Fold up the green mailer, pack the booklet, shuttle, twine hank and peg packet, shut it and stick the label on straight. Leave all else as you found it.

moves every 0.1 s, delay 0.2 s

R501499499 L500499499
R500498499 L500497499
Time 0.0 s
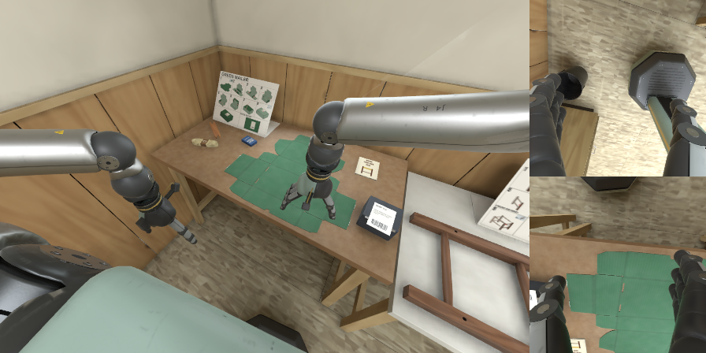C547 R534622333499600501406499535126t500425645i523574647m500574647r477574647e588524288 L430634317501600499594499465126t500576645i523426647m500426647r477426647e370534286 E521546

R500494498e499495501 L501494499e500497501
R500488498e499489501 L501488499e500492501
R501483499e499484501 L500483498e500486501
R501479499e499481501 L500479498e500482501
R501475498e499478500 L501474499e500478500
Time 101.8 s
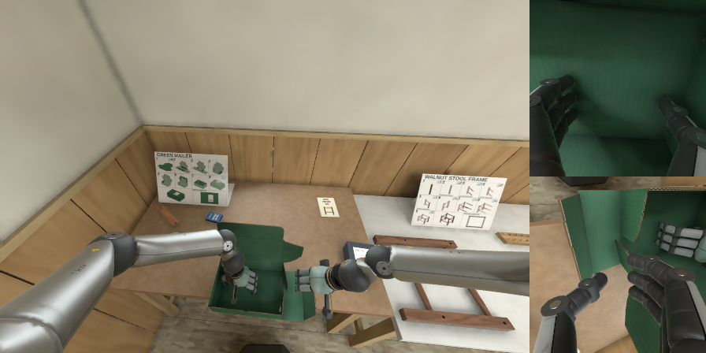C543 R537684309469593520405468502022t500480644i523519646m500520646r477520646e627583282 L475716315502600500400502509100t500559645i523442646m500442646r477442647e412606296 E500543

R492517514495503482500t500499501i500501501m500501501r500500501 Li500503501
R492518512496503483500t500514495i500493498m500493498r500493498 Lt500496501
R492519508497502488500t500500501i500499500m500499500r500498500 Lm500501500
R493521503498501494500t500504499i500497499m500497499r500497499 Li500503501
R495522500498501497500t500495502i500502501m500501501r500502501
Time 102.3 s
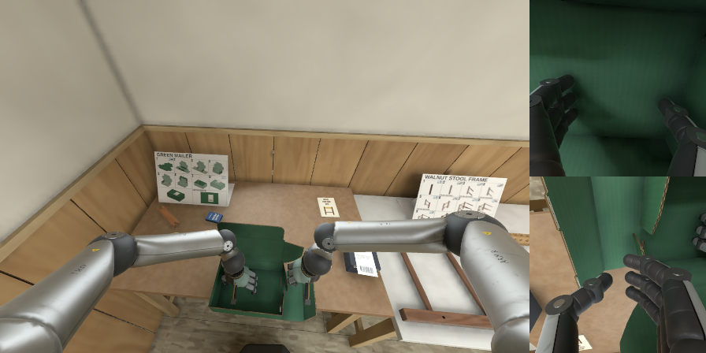C544 R534692315497599514400496508008t500488642i523514646m500514646r477514646e603589301 L476716315502600500400502509100t500559645i523442646m500441646r477442647e413606296 E500543

R494521501e484509504
R489520502500499502500 Lm500501500
R483518502500499505500
R482518503501500508500
R478515501501499510500 L500509498
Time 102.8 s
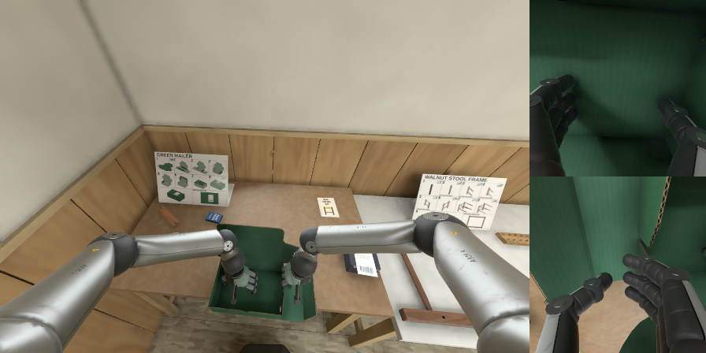C543 R528703316497599512400496508013t500484644i523515647m500515646r477515647e596595302 L476716315501600500400501509099t500559645i523442646m500442646r477442647e413606296 E500543

R477512499501498511500
R476509497501498512500 Lt500497501
R478507500501499511500 L499508498
R481506503501499509500
R482504506501499507500e494504501
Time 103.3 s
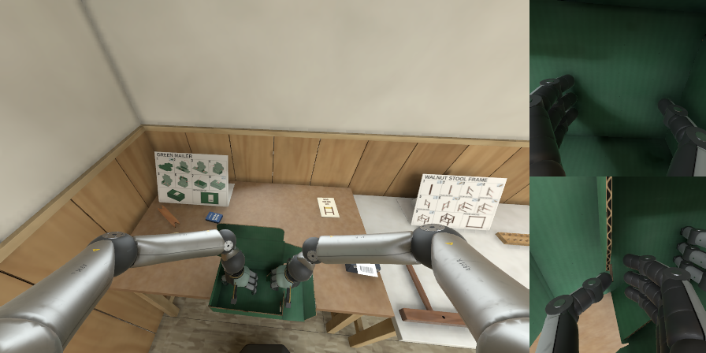C543 R516710316478597513403477505014t500484644i523515647m500515646r477515647e596600298 L476716315501600500400501509099t500559645i523442646m500442646r477442647e413606296 E500543

R484503506501500505500e492503502 Lt500497501
R490501504
R497500501500500501500 Li500504501
Lt500498501
Rr500501500
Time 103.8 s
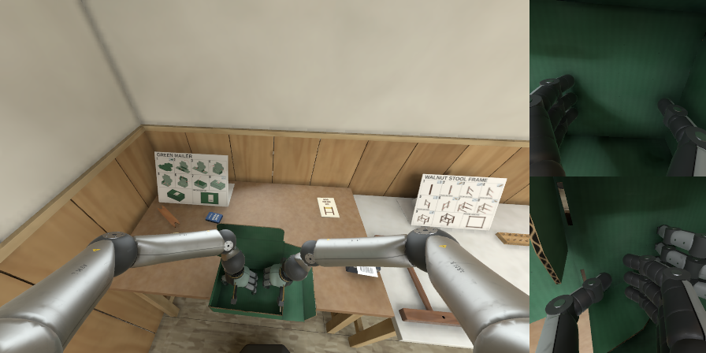C544 R509711318470594514405469505014t500484644i523515647m500515646r477515647e594602298 L476716315501600500400501509099t500559645i523442646m500442646r477442647e413606296 E500543

R500500500
hold
Lt500498501
R501500499
hold
L499508498
hold
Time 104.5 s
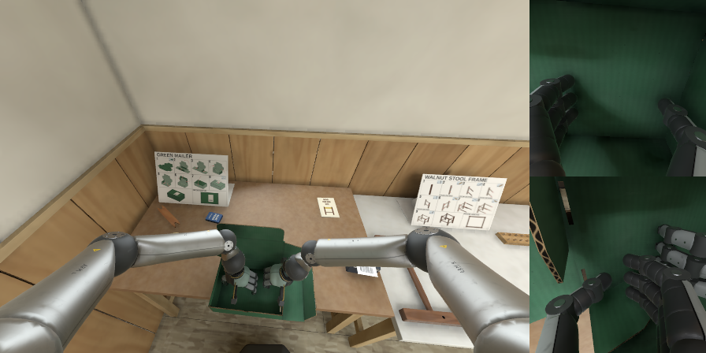C544 R510712318470594514405469504014t500484644i523515647m500515646r477516647e594602298 L476716315501600500400501509099t500559645i523442647m500442646r477442647e413606296 E500543

hold
R507490495500500501500 Lt500499501
R514480489500500502500
R515471487499499505500
R512467486498499507500
R513466486497499510500r500499500 Lr500497499
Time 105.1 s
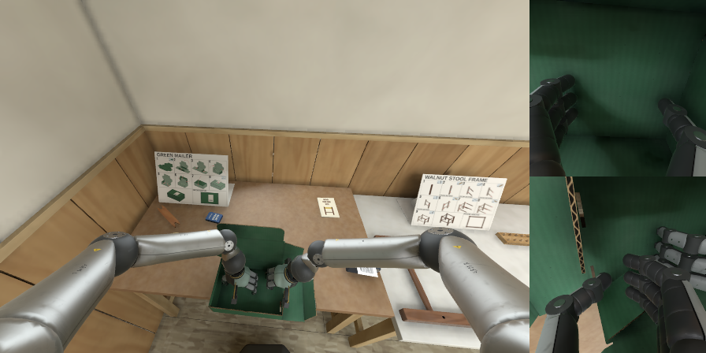C544 R514704315467593514406466504014t500484644i523515647m500515646r477516647e603598295 L476716315501600500400501509100t500560646i523443647m500442646r477442647e413606296 E500543

R515468485497499513500e539479479 Lt500498500i500502501
R519471484496499516500
R522473482496499517500 Lr500502500
R527476481496500518500
R530480482496500519500 Lm500500501
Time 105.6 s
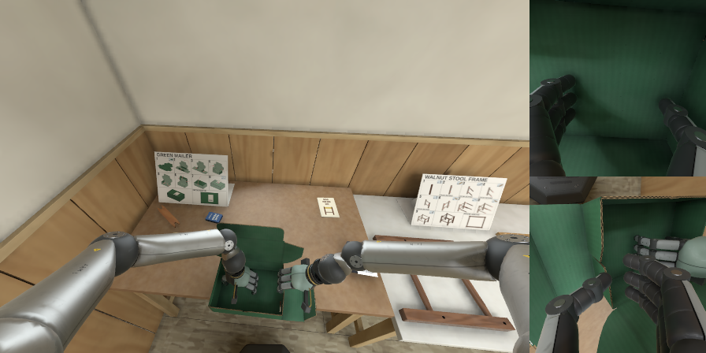C544 R523687306445583508417445505014t500484644i523515647m500515646r477515646e624587282 L476716315501600499400501509100t500560645i523443646m500442646r477439646e413606296 E500543

R535485482496500519500 Li500501501
R539489483496501519500 L498509498
R541492483495501519500
R539493484495501517500
R525496490497500511500 Lt500497500i500500501m500499500
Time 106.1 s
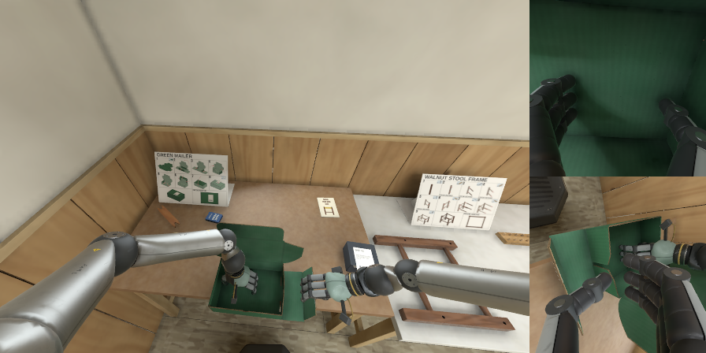C543 R542678297420561503440421511014t500484644i523515647m500515646r477515646e639578261 L476716315501600500400502509100t500560645i523443647m500442647r477441646e413606297 E500543

hold
hold
Li500500501
Lt500497501i500500501
R500500499
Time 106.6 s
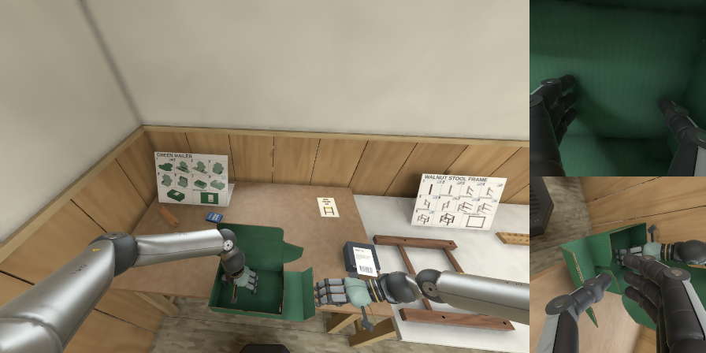C543 R548677295415553502448416513014t500484644i523515647m500515646r477515646e641577257 L476716315502600499400502509100t500560644i523442647m500442647r477441646e413606296 E500543

hold
R499500499
hold
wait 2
R513516495499501506500t500496500i500504500m500504500r500504500 Lt500496501i500499500
R525532491498502511500t500492500i500507500m500508500r500508500
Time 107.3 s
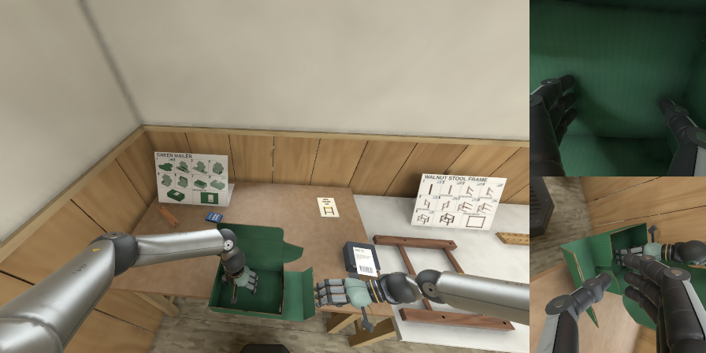C543 R548677295415553502448416513014t500484644i523515647m500515646r477515646e641577258 L476716315502600499400502509100t500560645i523442647m500442647r477441646e413606296 E500543

R523540491499502512500t500489500i500510500m500510500r500510500
R511539495500502510500t500488500i500511500m500511500r500511500e482536511 Lm500501501
R500538498500501508500t500488500i500512500m500512500r500512500e478539510 Li500499501
R493537501500501507500t500489500i500511500m500511500r500511500e475542506
R487533501500501506500 Lt500496502
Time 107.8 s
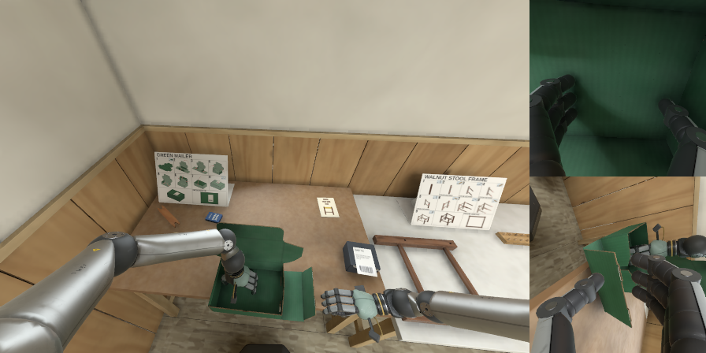C543 R556696292407536503465408516040t500471645i523528647m500528647r477528647e633593261 L475716315501600499400502509100t500560645i523442647m500442647r477441646e412606296 E500543

R483528502501501504500 L499508498
R480524502501502503500 Lm500501500
R477521502501502503500
R476514503500501501500
R476508504i500484499 Lt500496500m500501500
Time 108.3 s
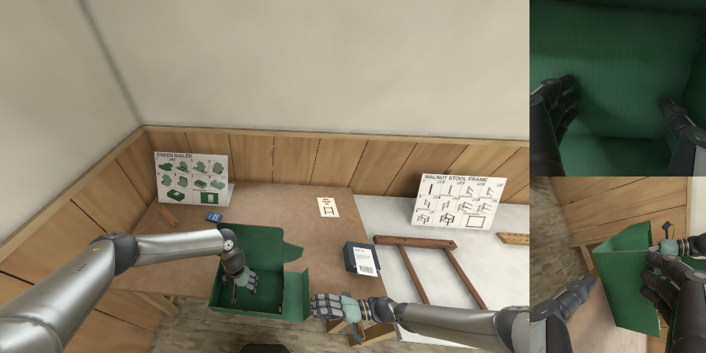C543 R547710292403526504475404515054t500464645i523549647m500535646r477535647e619612261 L475716315501600500400501509100t500560646i523442647m500442647r477441646e413606297 E500543

R478503504i500478499
R478498503500500497500i500489499
R483490503500499493500i500499500 Li500499500
R488483501499498489500
R490480500499498486500i500503500 Lt500497501
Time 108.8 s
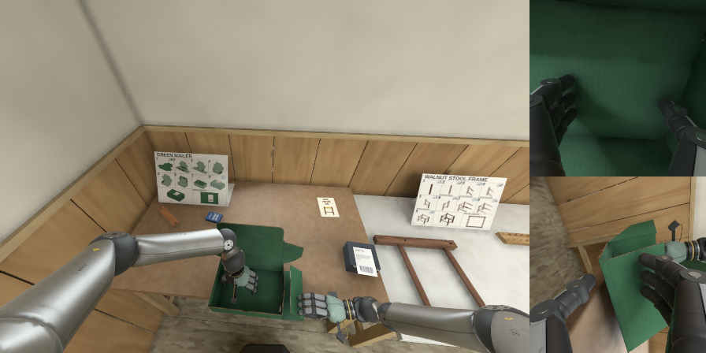C543 R536711294405530504471406515054t500463645i523533646m500535646r477536646e618612264 L476716315501600499400501509100t500560645i523442647m500441647r477441646e413606297 E500543

R489481500500498484500i500502500 Lm500502500
R487482500501497482500
R486484500501497481500e508475515
R485486500503497481500
R484488501504498481500t500502500r500499500 Li500498501m500502501
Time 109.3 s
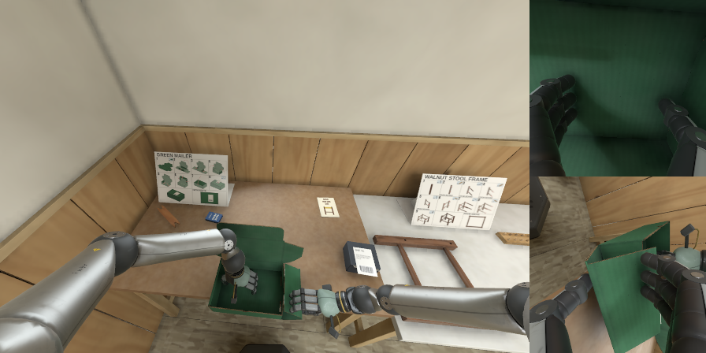C543 R530702294418557502444418514057t500461645i523535646m500535646r477536646e626597270 L476716315501600499400501509100t500560645i523442646m500442646r477441646e413606296 E500543

R482490502505499481500m500499500 Lr500501501
R481492504506499481500t500506499i500498500m500497500r500497500
R481494505506500482500t500511499i500495500m500495500r500495500 L499509498t500496500
R481496506506501482500t500512498i500494499m500495499r500494499 Li500498500r500501500
R481498506507501482500t500507499i500497500m500497500r500497500
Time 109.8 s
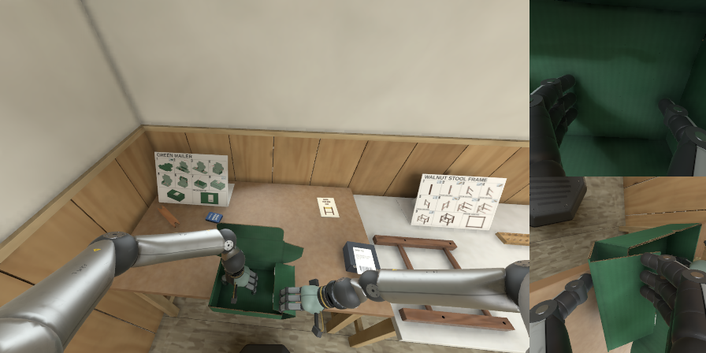C543 R522698296442581507419441506052t500464645i523534646m500534647r477534646e624594278 L476716315501600499400501509100t500560645i523442647m500442647r477441647e413606297 E500543

R482500506509501482500t500506500i500496500m500496500r500497500e469511528 Lt500496501
R483501506510502483500t500503500
R486501506509503484500t500501500
R491500504506502490500t500501500r500498500 Li500497500
Rr500499500 Lr500502500
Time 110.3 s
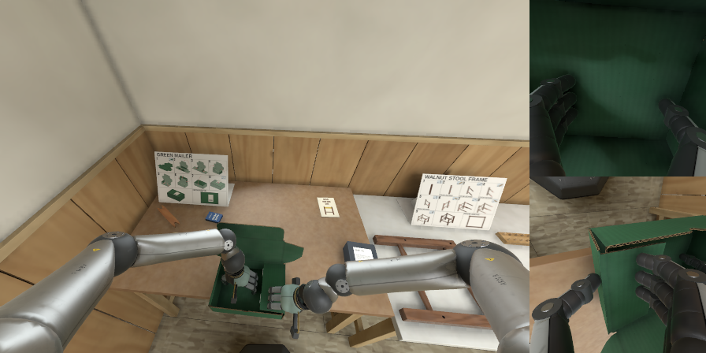C543 R515697298469593522405468502040t500470644i523530646m500528646r477529646e608599290 L476716315502600499400502509100t500560645i523442647m500442647r477441646e413606296 E500543

Rt500501500
Rt500501500
R499502501t500504500i500498500m500499500r500499500 Li500501500m500503500r500503500
R500504502501502497500t500514497i500493499m500494499r500494499 Lt500494500i500505500m500506500r500506500
R500506504503503493500t500525492i500487497m500487497r500487497 Lt500490500i500508500m500509500r500509500
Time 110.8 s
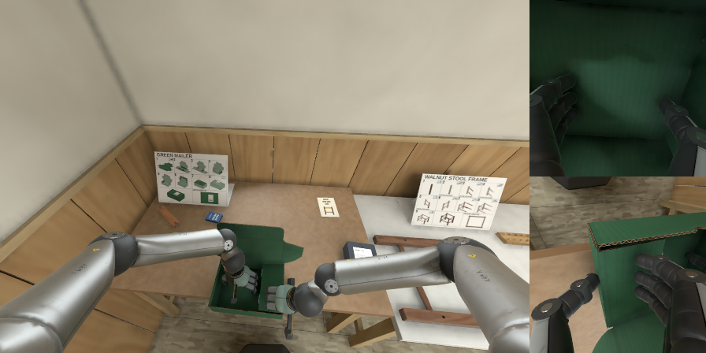C543 R514697299473593524404471501041t500469645i523529646m500528646r477528646e606600292 L476716315502600500400502509100t500560645i523442647m500442646r477443646e413606296 E500543

R499509504502503491500t500531487i500483496m500484496r500484496 L498508498t500487501i500511501m500512501r500512501
R496512503500503490500t500526489m500489497r500489497 L497505498t500486501i500514501m500514501r500514501
R494514503499503489500t500524489i500481495m500490497r500490497 L495488498i500514501m500514501r500514501
R494514502499503488500t500519492i500482495m500486496r500492498 L493469498t500490500i500512500m500512500r500511500
R498515499499503489500t500514495i500484495m500484495r500489497 L495454500t500494500i500504500m500504500r500504500
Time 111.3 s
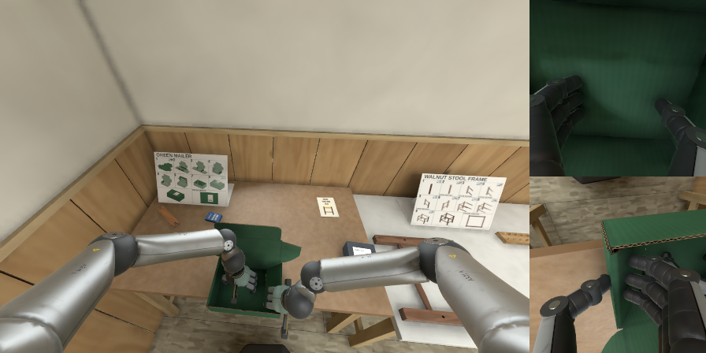C544 R514702300488596527401486506009t500489638i523519644m500516644r477513643e594607294 L475714314501600499400501509078t500551645i523455647m500455647r477456647e411606296 E500543

R501517498499502491500t500516494i500487496m500489497r500491498 L498453499500500500500t500494500i500503500m500504500r500503500
R504519498498502494500 L505458501500500496500t500493500e488481506
R506521498498501495500 L512465502499500492500t500491499i500508499m500508499r500508499
R507523498 L520478502499501487500t500499500i500501500m500501500r500501500
R509524498 L526489502499501483500t500499500
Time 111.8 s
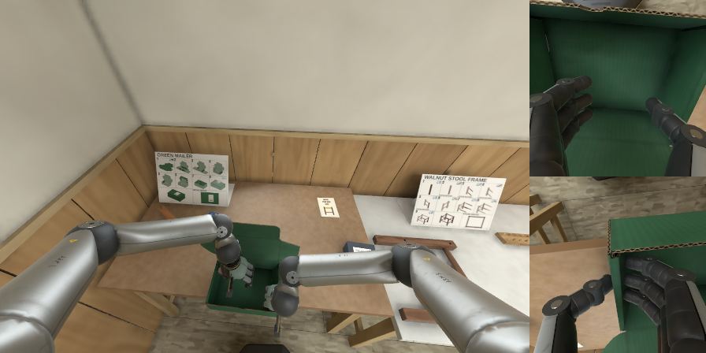C543 R514703301500596527400497509008t500488639i523516643m500514643r477512642e586612295 L477692315507600500401507509061t500542645i523463647m500463647r477463646e404597299 E500543

R511523497 L529493501499501482500t500499500
R512523497 L530493501499501482500t500499500
L530494501499501482500
L530494502499500481500
L530494502499500482500
